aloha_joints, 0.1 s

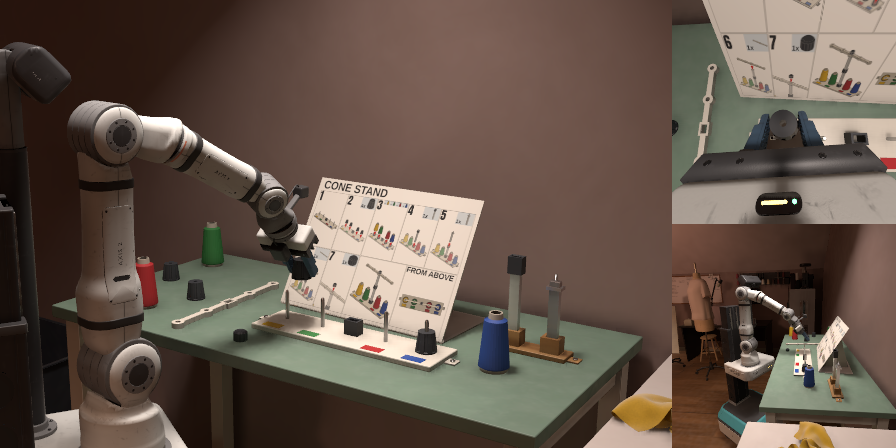R joints -21 -6 126 23 25 -32, 483 198 120, 49 36 -79, 58 -81 -1, 40. Torso joints 297. Base. Camera -239 -1540 655, 41 89 -23, 91 -42 1
[-0.359, -0.106, 2.197, 0.396, 0.445, -0.566, 0.36, 0.297, 0.000, 0.000, 0.000]

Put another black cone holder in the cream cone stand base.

[-0.248, -0.107, 2.202, 0.470, 0.469, -0.706, 0.27, 0.297, 0.000, 0.000, 0.000]
